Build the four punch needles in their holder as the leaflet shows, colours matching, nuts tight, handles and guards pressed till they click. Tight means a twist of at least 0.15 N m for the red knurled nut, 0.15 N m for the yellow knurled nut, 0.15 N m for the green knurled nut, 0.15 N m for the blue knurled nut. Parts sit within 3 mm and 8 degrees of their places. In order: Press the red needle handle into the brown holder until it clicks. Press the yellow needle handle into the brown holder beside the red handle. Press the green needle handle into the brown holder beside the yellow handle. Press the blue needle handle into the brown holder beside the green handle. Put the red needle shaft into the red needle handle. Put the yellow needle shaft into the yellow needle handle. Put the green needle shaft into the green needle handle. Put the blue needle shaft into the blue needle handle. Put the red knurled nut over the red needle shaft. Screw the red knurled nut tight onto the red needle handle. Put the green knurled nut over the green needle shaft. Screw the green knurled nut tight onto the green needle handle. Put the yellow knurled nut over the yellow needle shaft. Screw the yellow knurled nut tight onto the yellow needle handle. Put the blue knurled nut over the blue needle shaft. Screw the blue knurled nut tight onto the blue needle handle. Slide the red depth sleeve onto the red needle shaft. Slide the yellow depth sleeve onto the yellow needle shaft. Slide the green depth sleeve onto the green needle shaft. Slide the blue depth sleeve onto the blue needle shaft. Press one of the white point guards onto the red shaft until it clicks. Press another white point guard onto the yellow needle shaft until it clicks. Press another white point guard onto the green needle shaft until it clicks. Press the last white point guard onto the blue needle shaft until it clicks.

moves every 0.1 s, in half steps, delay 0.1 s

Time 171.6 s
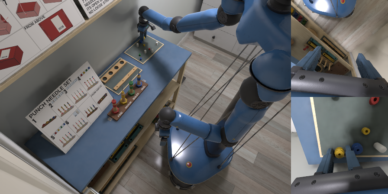C556 R506783573500600500452500412033e556704513 L530772367500600500498500400094e605736350

hold
hold
hold
hold
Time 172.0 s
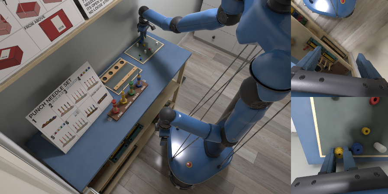C556 R506783573500600500452500412022e556704513 L530772367500600500498500400094e605736350

hold
R500496500 L500496500
R500486500e500486500 L500484500e500486500
R500472498e500468500 L500470500e500470500
R502458498e500460500 L500460500e500460500
R502448498e502462498 L502450500e498458500
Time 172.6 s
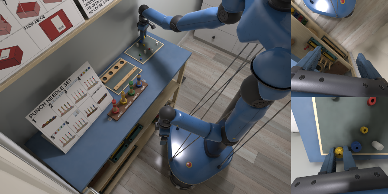C556 R506779573500600500452500412022e556701513 L530769367500600500498500400094e605732350

R502448500e502462498 L502448500e498458500
R500456500e500458500 L500456500e498460500
R500460500e500458500 L500458500e498460500
R500460500e500458500 L500460500e500460500
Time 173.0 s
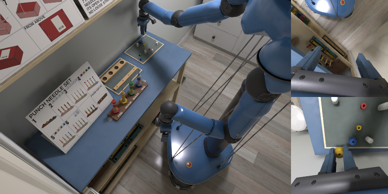C556 R506768572500600500452500412022e556692513 L530758367500600500498500400094e604723350

R500460500e500458500 L500460500e500460500
R500458498e500460500 L500460500e500460500
R500458498e500460500 L500460500e500460500
R500462500e498458502 L500464498e502460500
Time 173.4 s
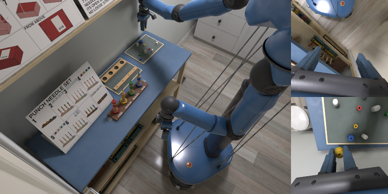C556 R506759573500600500452500412022e556683513 L530749367500600500498500400094e604714350

R500474500e497454504 L500472498e504460499
R500486500e497470504 L500486500e504476499
R500496500
hold
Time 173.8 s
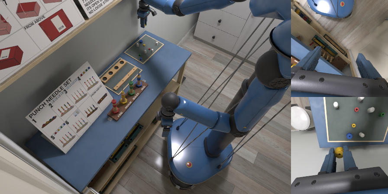C556 R506753572500600500452500412022e556674513 L530743367500600500498500400094e605706350

hold
hold
R497492479500490500500
R492484454500480500500
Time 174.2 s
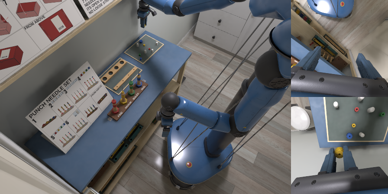C556 R506753572500600500452500412022e556675513 L530743367500600500498500400094e605706350

R491480436500472500500
R488476426500466500500
R485476419500464500500
R483478419498464500500
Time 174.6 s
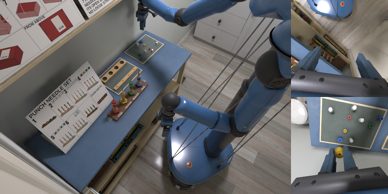C556 R504749560500600500471500404022e559685502 L530743367500600500498500400094e605706350

R483480421498464498500
R483480421498464498500
R481482421500464500500
R481482421500464500500
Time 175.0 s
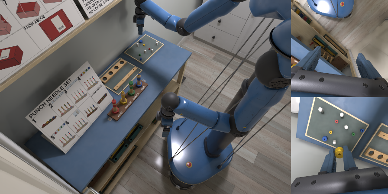C556 R500744542500600500499500400022e561692491 L530743367500600500498500400094e605706350

R481482419498464500500
R481482421498466500500
R481482421500466500500
R481486421500464500500
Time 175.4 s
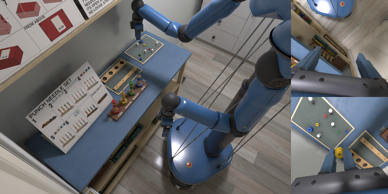C556 R495740524500600500526500403022e562695483 L530743367500600500498500400094e605706350

R481486421498464500500
R481488421498464500500
R481490421498464500500
R481490421500466500500
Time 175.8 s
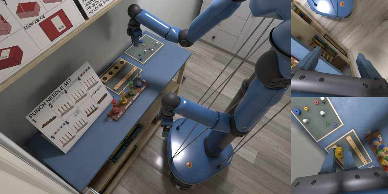C556 R491737506500600500552500414022e563697476 L530743367500600500498500400094e605706350

R483490419500466500500
R483492419498464500500
R483494419498464500500
R483494419500464500500
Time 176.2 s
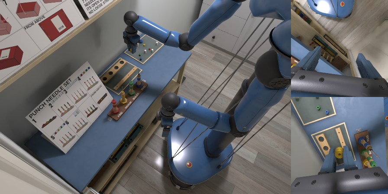C556 R487735488500600500573500432022e562697469 L530743367500600500498500400094e605706350

R483494419500464500500
R483496419498466502500
R485498419498466502500
R485498419500464500500
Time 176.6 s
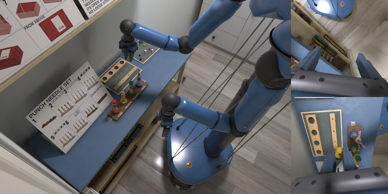C556 R483735470500600500589500454022e560697463 L530743367500600500498500400094e605706350

R483498419500464500500
R485500419500466500500
R486502417500466500500
R485504419498464500500
